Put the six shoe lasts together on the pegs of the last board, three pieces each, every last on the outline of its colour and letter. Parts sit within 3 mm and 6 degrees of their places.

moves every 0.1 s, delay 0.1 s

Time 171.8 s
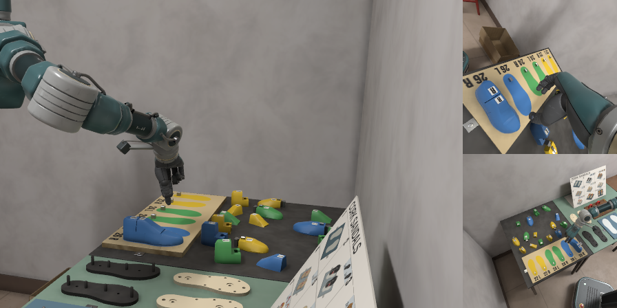C512 R459595551516599503485500599052t515513624i524580625m506580626r490540566l479539560e422522457

hold
hold
R505499500500503499500
R514500499500506498500
R522500497500510497500
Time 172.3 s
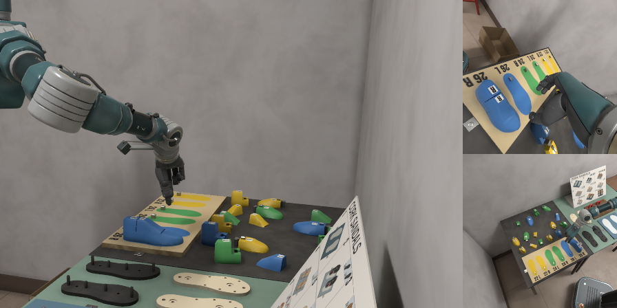C512 R460595550516599503486500599052t515513624i524580625m506580626r490540566l479539560e422522457

R528501497500512496500
R534500496500515495500
R539501496500516494500
R539504496499517494500
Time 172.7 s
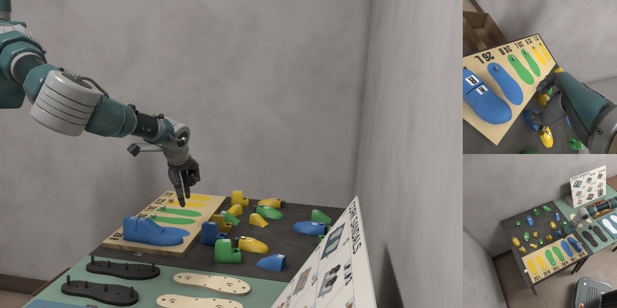C512 R472595549521598500503500600052t515513624i524580625m506580626r490540566l479539560e423524458

R537509496499516494500
R529515497499513495500
R520520498499509496500
R510519499499505497500
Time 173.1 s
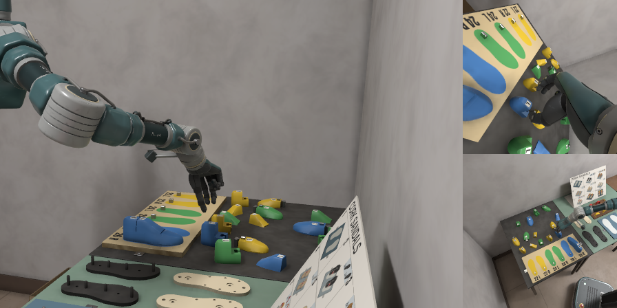C512 R488599547527596494524499597052t515513624i524580625m506580626r490540566l479539560e424530462

R503515499
R499508500
hold
hold
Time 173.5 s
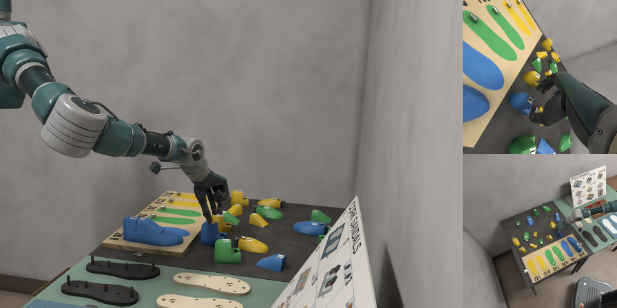C512 R491606546529595492528500596052t515513624i524580625m506580626r490540566l479539560e424535465

hold
hold
R498509500
R498520501501500500500
R498526501
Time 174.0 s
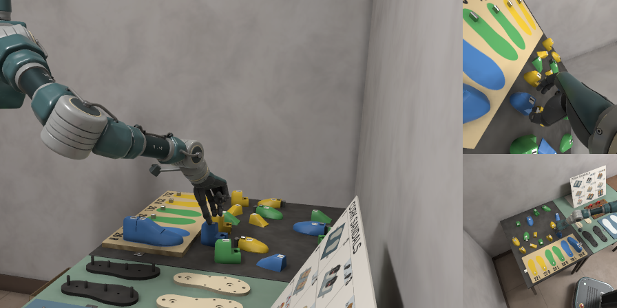C512 R491608546529595492528499596052t515513624i524580625m506580626r490540566l479539560e424535465

R499525500
R498521500
R498515500
R498508500
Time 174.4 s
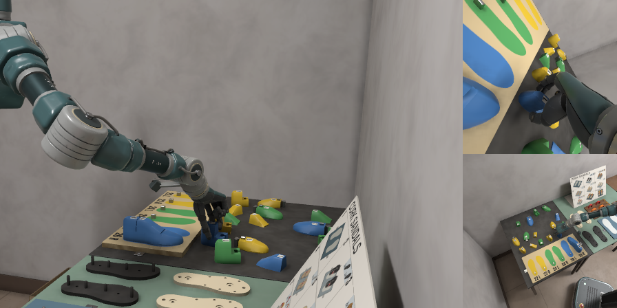C512 R491618547529596493528499596052t515513624i524580625m506580626r490540566l479539560e423541468

hold
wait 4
R499498501
hold
hold
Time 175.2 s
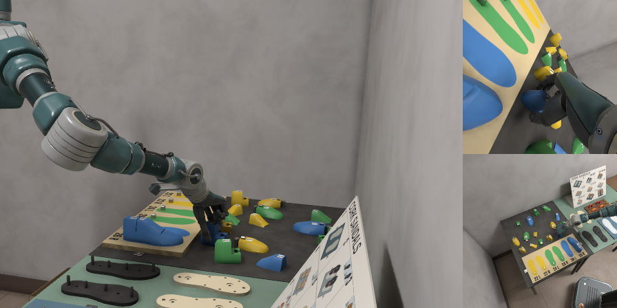C512 R491619547529595493528499596052t515513624i524580625m506580626r490540566l479539560e423542468

hold
Rt500505500i500495500m500495500
hold
Rt500505500i500495500m500495500
Rt500504500i500495500m500495500
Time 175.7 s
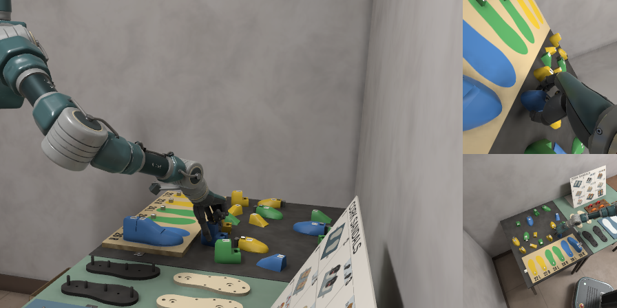C512 R491619547529595493528499596044t515517624i524576625m506576626r490540566l479539560e423542468

Rt500504500i500495500m500495500
Rt500504500i500495500m500494500
Rt500501500i500499500m500499500
Rt501511498i500496499m500495498r500500498l500500499
Rt501521495i499492498m500491496r500500497l500500497
Rt502527492i499488497m500488495l501500497
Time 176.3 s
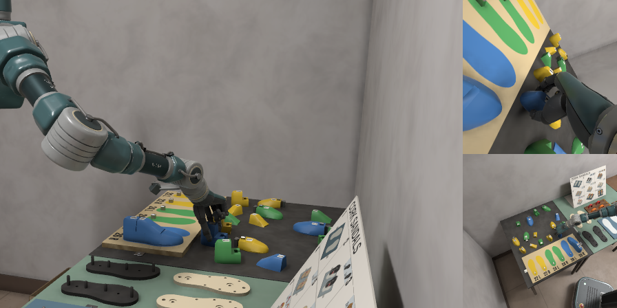C512 R491619547529595493528499596038t515519625i524572625m506572626r490540566l479539560e423542468

R498495501t502525493r500500497
R498487501t502526493i499487497m500486496r500500497l501501497
R495478502
R488471504r500500497l500500498
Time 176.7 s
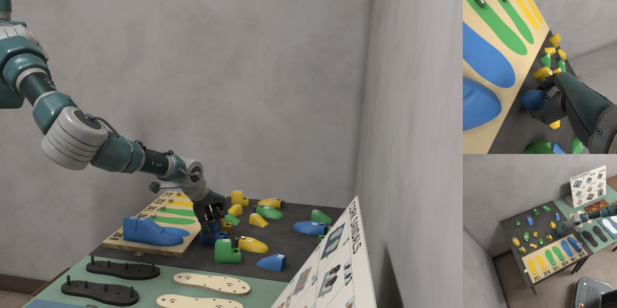C512 R490617547529596493528499596035t515521624i524571625m507572625r490540562l479539556e423541468

R476472508i498487497r500500497l500500498
R464477512500499500500
R455486515
R451493517500498501500r500501498l500501498
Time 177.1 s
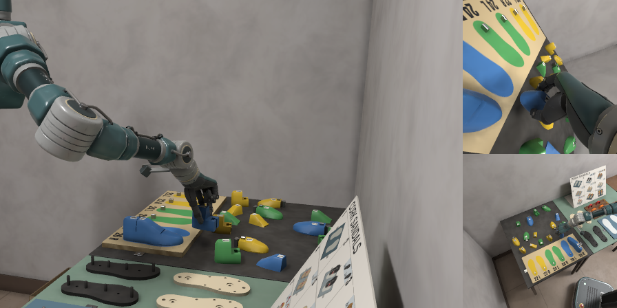C512 R482607549529595493528499596035t515521624i524571625m507571626r490540559l479540553e422535463

R450497517
R449499517500498500500
R450500517r499501499l500501499
R453500516500498500500
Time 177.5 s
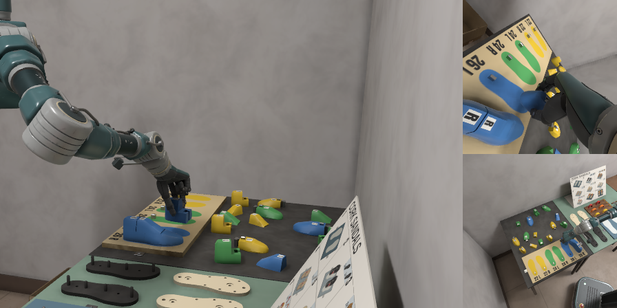C512 R462605556529596494526499597035t515521624i524571625m507571626r490541557l479541551e417537460

R459502514
R466504512m499487495r500502499
R476507508
R487510504
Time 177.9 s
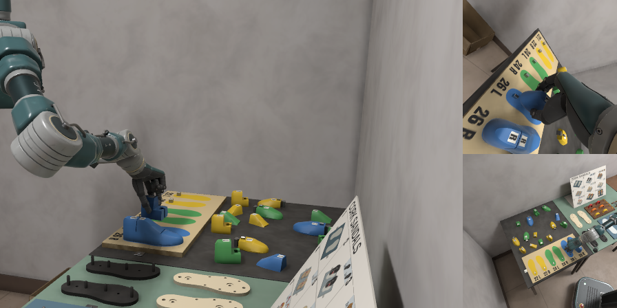C512 R445606561529596494524499597035t515521624i524571625m507571625r490542556l478541551e412544461

R494510501499499500500
hold
hold
R499499501
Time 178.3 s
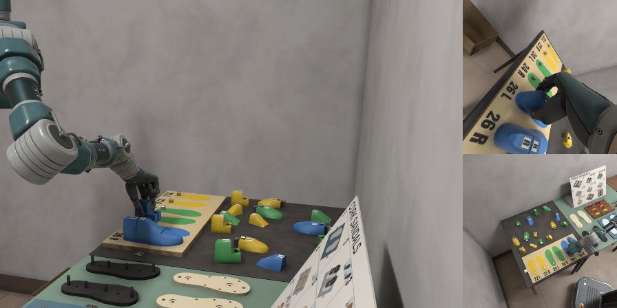C512 R442610562529596493523500597035t515521624i524571625m506571625r490543556l478542551e410547462

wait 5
R499500501501500499500
R500501501
R499502501501499499500
R499503501
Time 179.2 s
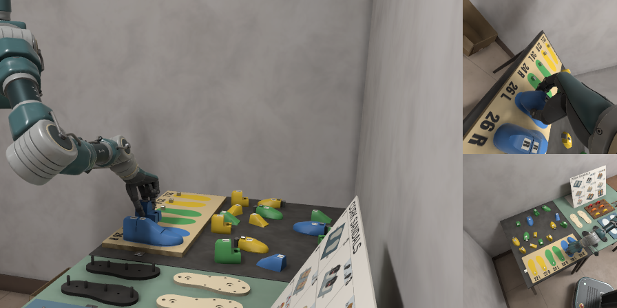C512 R442610562529595494523499597035t515521624i524571625m506571625r490543556l478542551e410547462

R499505500
R499506500
R499506500
R498505501
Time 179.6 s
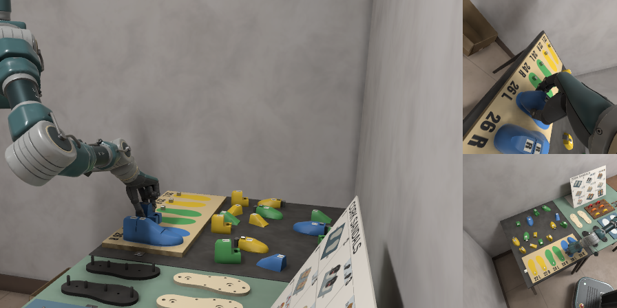C512 R443612563530595495522498597035t515521624i524571625m506571625r490543556l478542551e409548462

R498505501
R499506500
R499506500
hold
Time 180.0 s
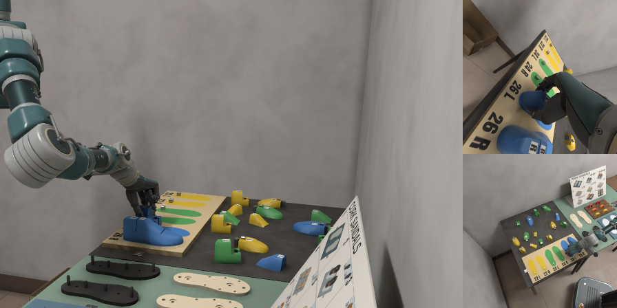C512 R442614563530595495522498597035t515521624i524571625m506571625r490543556l478542551e408549463

hold
Rt503524494i499488497m499488496
Rt501511498i499495499m500495499
Rt500499500i500501500m501500500
R499498500t500499500m500501500
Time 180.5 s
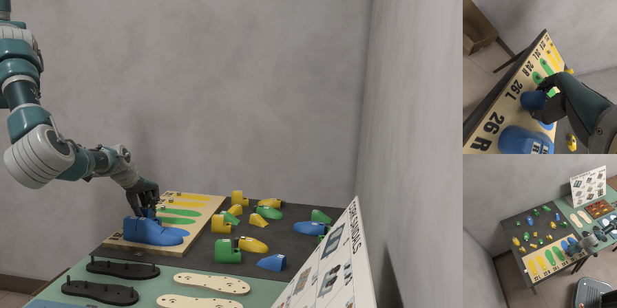C512 R442615563530595495522498597036t515520624i524571625m506572626r490543556l478542551e408550463

R499491500t500499500i500502500m500502500
R499482501t500499500i500502500m500502500
R499473501t500497500i500504500m500504500
R499468500t500492500i500509500m500509500r500498504l500499504
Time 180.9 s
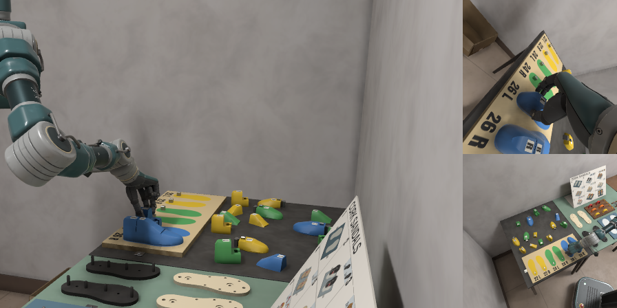C512 R442611563530595495522498597040t515518624i524574625m507574626r490543556l478542551e409548462

R500467500t500488500i500513500m500513500l500499503
R500470501r500498507l501498506
R499477501r500500504l500499503
R498483501r500500504
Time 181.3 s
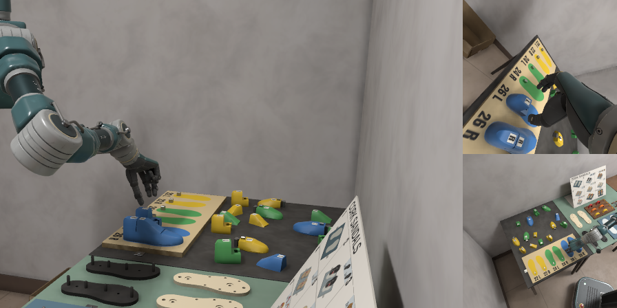C512 R443598563530595495522498597065t515507625i524587625m507587626r490541562l478540556e413542460

R498491500r500500502l500500502
Rr500500502
Rr500500502
Rl501500502
Rr500499501
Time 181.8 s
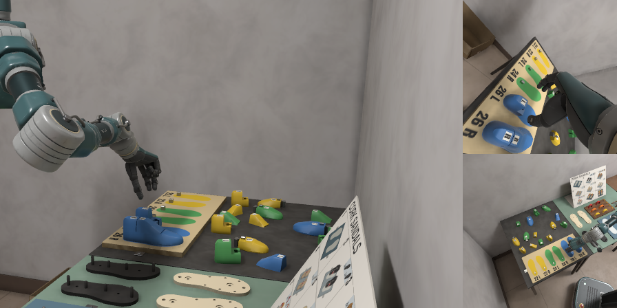C512 R442595562530595495522498597067t515506624i524587625m507588626r490541565l478539559e414540460

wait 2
R499500501
hold
R499500500
R499500500
hold
B503500502
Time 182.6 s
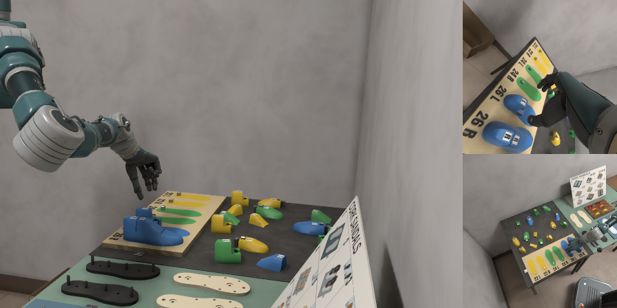C512 R442595562530595495522498597067t515506624i524587625m507588626r490540566l479539560e414540460

B510501509
B520501520
B531502531
B541502541
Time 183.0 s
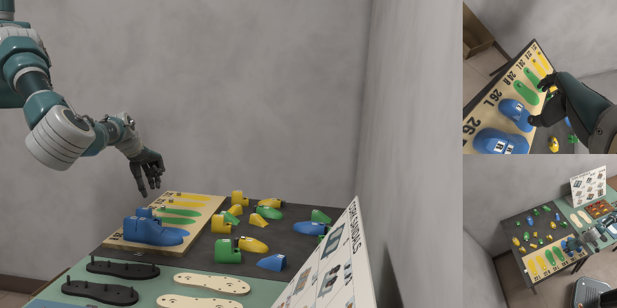C512 R445595569530595496519498598067t515506624i524587625m507588626r490540566l479539560e419540464

B548503548
B553504553
B556505556
B557505557
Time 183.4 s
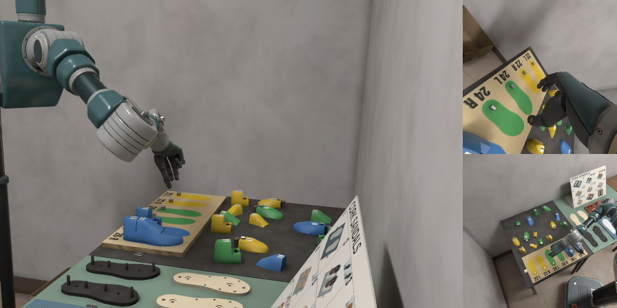C512 R458595596530595501505498600067t515506624i524587625m507588626r490540566l479539560e444541486

B555504555
B551504551
B545503545
B538503538
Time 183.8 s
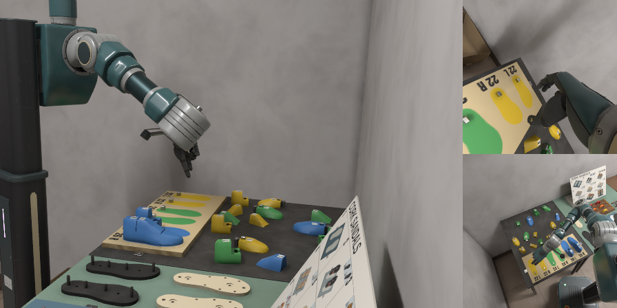C512 R468595628530595505490498599067t515506624i524587625m507588626r490540566l479539560e471541518

B528502528
B517501518
hold
hold
